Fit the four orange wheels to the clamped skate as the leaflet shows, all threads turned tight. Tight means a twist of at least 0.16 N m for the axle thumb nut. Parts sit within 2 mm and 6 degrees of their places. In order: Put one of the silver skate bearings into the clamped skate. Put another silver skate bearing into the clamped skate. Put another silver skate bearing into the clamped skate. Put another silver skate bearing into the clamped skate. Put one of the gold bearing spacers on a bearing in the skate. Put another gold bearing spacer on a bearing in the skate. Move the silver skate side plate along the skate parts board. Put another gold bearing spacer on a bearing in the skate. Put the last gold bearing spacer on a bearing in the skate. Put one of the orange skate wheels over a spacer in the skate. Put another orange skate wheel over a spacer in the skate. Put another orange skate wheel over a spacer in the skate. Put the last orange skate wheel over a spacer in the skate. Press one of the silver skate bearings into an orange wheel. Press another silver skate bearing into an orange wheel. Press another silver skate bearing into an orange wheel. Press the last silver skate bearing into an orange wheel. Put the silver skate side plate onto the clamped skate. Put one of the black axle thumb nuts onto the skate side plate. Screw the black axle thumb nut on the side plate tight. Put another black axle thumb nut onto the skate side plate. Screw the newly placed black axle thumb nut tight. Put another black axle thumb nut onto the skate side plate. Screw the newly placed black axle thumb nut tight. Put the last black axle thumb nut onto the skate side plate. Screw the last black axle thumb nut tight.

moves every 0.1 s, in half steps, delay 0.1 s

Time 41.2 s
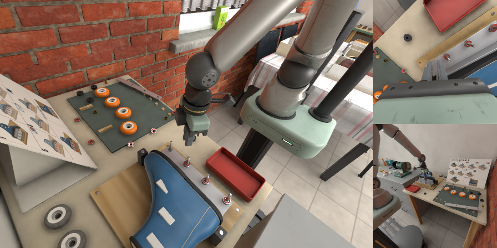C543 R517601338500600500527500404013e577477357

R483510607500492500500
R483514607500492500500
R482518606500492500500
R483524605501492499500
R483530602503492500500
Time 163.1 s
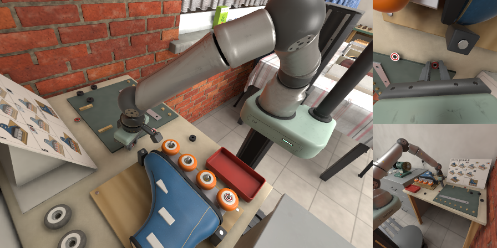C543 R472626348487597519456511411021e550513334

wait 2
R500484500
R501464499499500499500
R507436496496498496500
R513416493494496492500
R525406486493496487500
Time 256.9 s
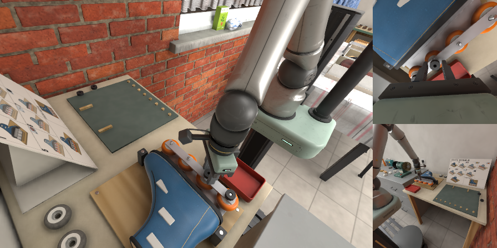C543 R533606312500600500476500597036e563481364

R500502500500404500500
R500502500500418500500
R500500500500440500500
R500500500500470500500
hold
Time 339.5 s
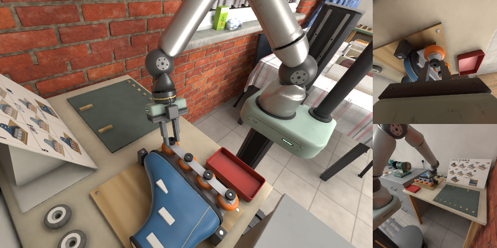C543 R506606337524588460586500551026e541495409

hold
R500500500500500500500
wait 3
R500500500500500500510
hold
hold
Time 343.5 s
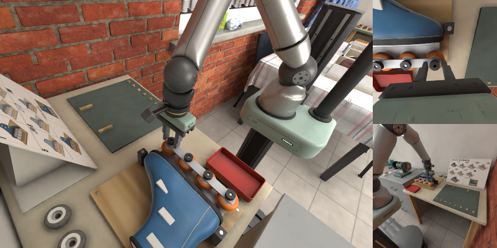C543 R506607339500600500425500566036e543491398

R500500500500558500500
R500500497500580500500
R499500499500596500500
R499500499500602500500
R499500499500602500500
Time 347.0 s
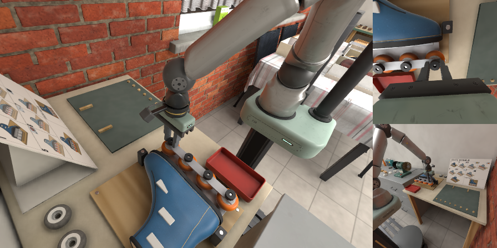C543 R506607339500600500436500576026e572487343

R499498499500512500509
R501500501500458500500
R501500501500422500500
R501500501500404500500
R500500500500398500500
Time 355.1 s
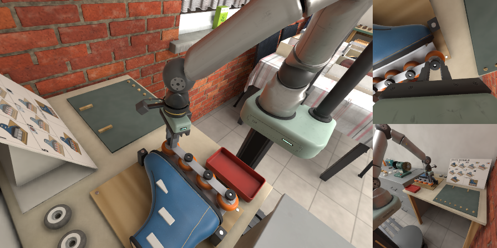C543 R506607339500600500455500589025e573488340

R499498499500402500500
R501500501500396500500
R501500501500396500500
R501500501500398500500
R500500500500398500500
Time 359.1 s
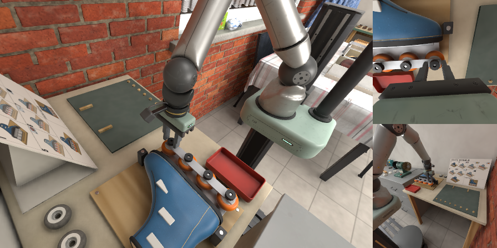C543 R506607339500600500431500572026e543490397

R500500500500596500500
R500500500500602500500
R500500500500602500500
R500500500500602500500
R500500500500602500500
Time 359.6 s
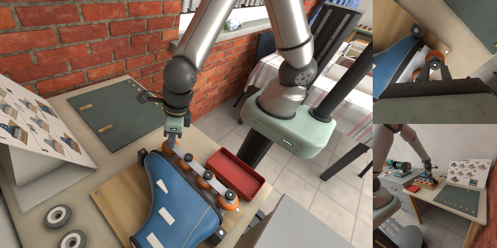C543 R506607339500600500512500599026e548486390

R499498499500602500500
R499498499500602500500
R499498499500602500500
R499498499501604501500
R499498499501604501500
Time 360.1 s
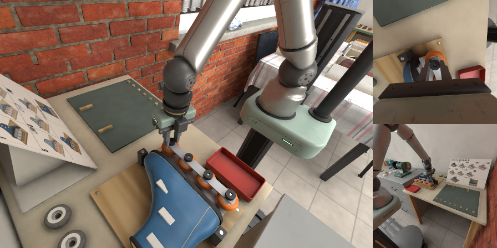C543 R506607339500600500589500546026e553483381

R499498499500602500500
R499498499500602500500
R499498499500602500500
R499498499499602501500
R500498500499602501500
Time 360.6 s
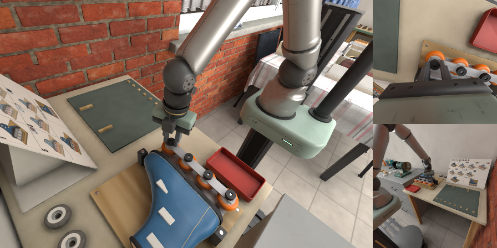C543 R506607338500600500588500452025e557482372

R500498500500604500500
R500498500500602500500
R500498500500602500500
R500498500500602500500
R501498499500602500500
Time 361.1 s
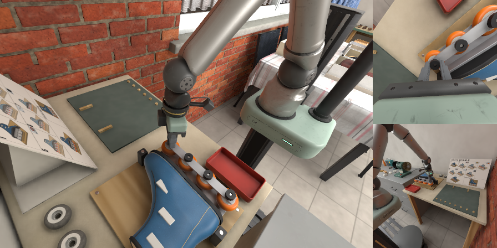C543 R505607339500600500509500400025e561482365

R501498499500604500500
R501498499500602500500
R500498497500602500500
R500498497500602500500
R500498497500602500500
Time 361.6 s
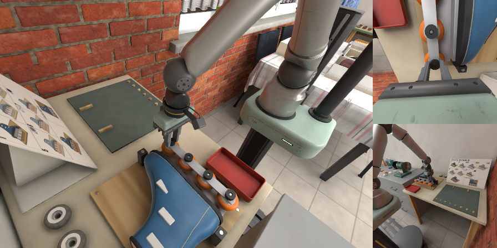C543 R506607339500600500423500437025e565483356

R500498497500602500500
R500498497500604500500
R500498497500602500500e514506475
R500498497500602500500
R500498497499602501500
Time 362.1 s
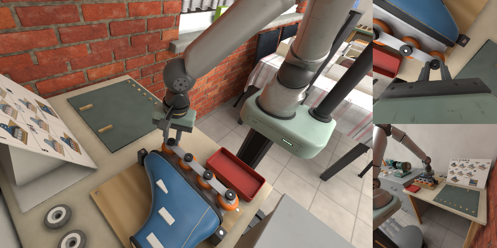C543 R506607339500600500404500528025e569485348

R499498499499600501500
R499498499500588500500
R497498497500564500510
R499498499500510500500
R499498499500458500500
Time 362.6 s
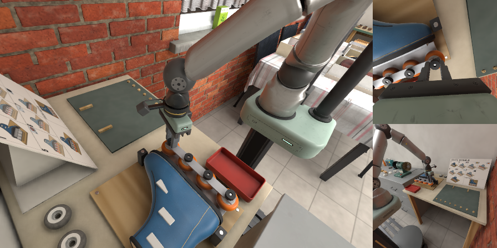C543 R506607339500600500457500590026e573488340

R501500501500422500500
R500500500500404500500
R500500500500398500500
R500500500500398500500
R500500500500398500500
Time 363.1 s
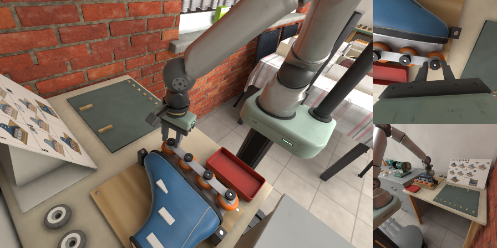C543 R505607338500600500409500541035e570485347

R500500500500398500500
R500500500500398500500
R501500501500398500500
R501500501500396500500
R500500500500398500500
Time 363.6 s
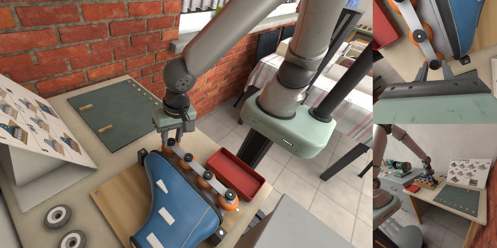C543 R506607338500600500415500448035e566483355

R500500500500398500500
R500500500500398500500
R500500500500398500500
R500500500501398499500
R500500500501398499500
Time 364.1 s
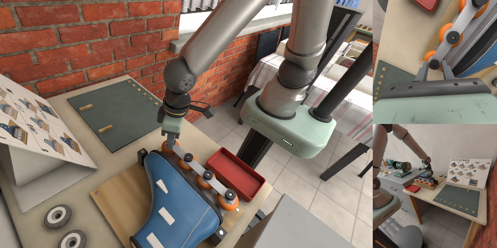C543 R506607338500600500495500400035e562481363

R500500500500398500500
R500500500500398500500
R500500500500398500500
R500500500500398500500
R500500500500398500500
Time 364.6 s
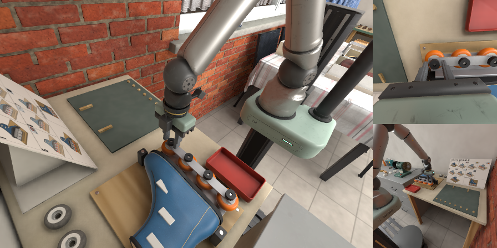C543 R506607338500600500580500440035e558482371

R500500500500398500500e479506535
R500500500500398500500
R500500503500398500500
R500500500501396499500
R500500500501396499500
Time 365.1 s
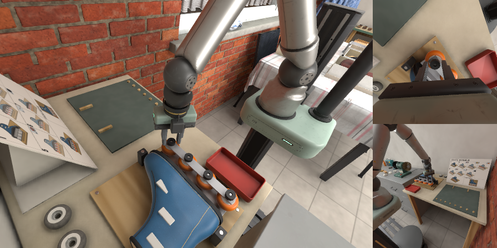C543 R506607338500600500595500532035e553483380

R500500500500398500500
R500500500500398500500
R500502500500398500500
R500502500499398499500
R500500500499398499500
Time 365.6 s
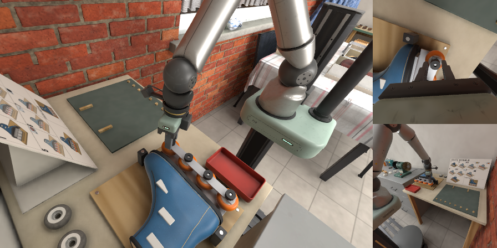C543 R505607338500600500526500597035e549486388

R500500500500398500500
R500500500500400500500
R500500500500414500500
R500500500500432500500
R500500500500462500500
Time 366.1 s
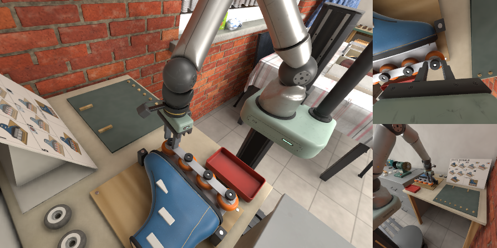C543 R505607339500600500438500579035e544490397

R500500500500488500500
hold
hold
R500500500500528500487
R500500500500558500500
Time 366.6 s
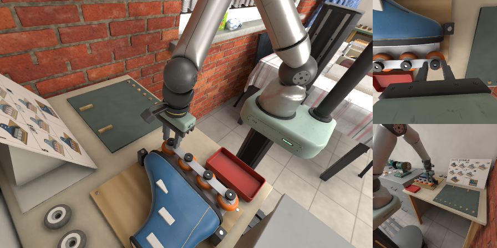C543 R505607338500600500426500567035e543491398

R500500500500582500500
R500500500500598500500
R500500500500606500500
R500500500500606500500
R501500499500606500500
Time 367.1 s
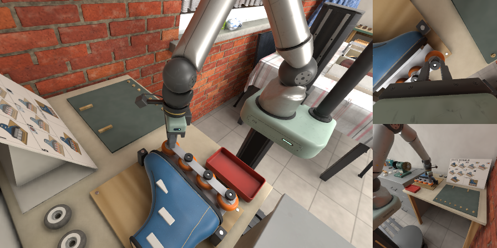C543 R505607339500600500495500600026e547487391

R501500499500606500500
R501500499500606500500
R501500499500606500500
R500500497500606500500
R500500497500606500500
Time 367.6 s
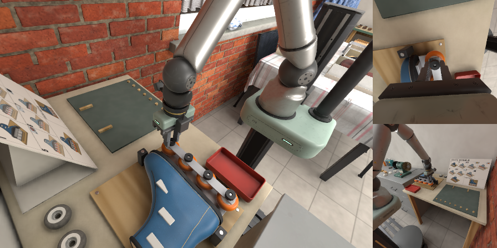C543 R506607339500600500582500558026e552483381

R500500497500606500500
R500500497500606500500
R500498497500606500500
R500498497501604501500
R499498499501606501500
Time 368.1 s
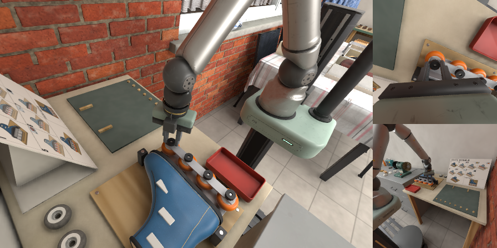C543 R506607339500600500592500462026e557482373

R497498497499606501500
R497498497499606501500
R497498497499606501500
R499498499500606500500
R499498499500602500490e513502479
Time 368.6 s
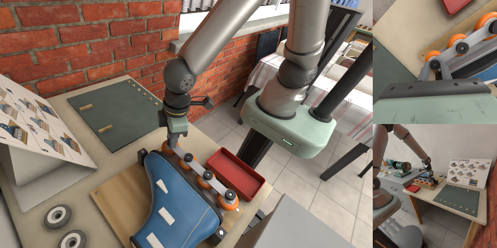C543 R506607339500600500517500401026e561481365

R499498499500588500500
R499498499501570501500
R499498499501540501500
hold
hold
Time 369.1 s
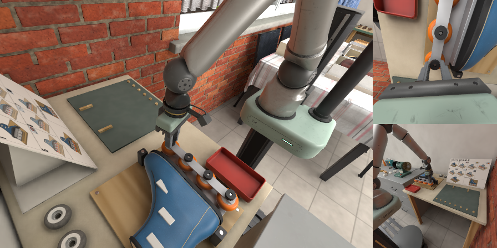C543 R506607339500600500448500415026e564482360

hold
hold
R497498500500520500500
R497498500500544500500
R499498499500552500500
R499498499500552500500
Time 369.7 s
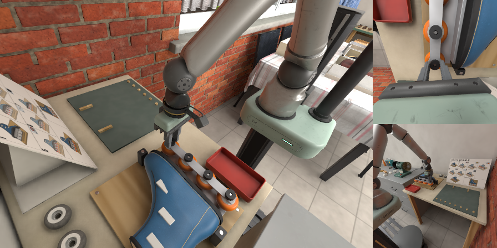C543 R506607339500600500434500425026e564482358

R499498499500552500500
R497498500500550500500
R497498500500550500500
R499498499500552500500
R499498499501552501500
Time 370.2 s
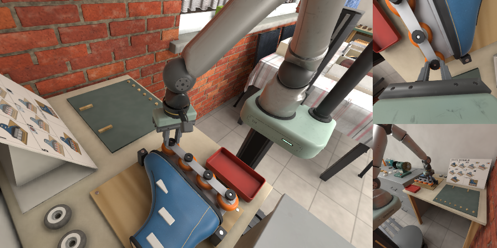C543 R506607338500600500406500465026e567483354

R500498500500552500500
R500498500500552500500
R500498500500550500500
R500498500500538500500
R500498500500526500500
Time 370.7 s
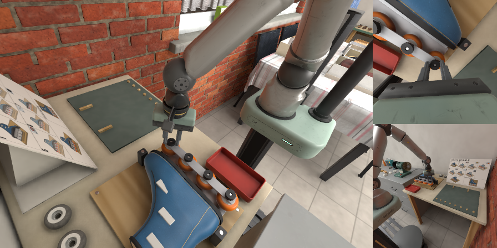C543 R506607338500600500401500514026e569484350

R500500500500498500500
hold
hold
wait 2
R500500500500502500500
R500500500500504500500
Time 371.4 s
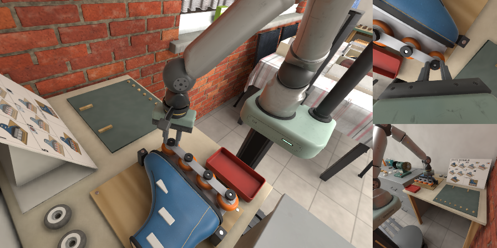C543 R506607338500600500402500519026e569484349

hold
hold
R500500500500502500510
hold
hold
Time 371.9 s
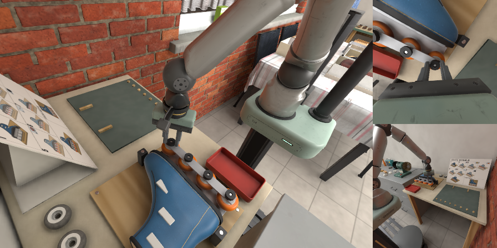C543 R506607338500600500402500521036e569484349

hold
R500492500
R501478501
R503458503
R504436504
R510420510
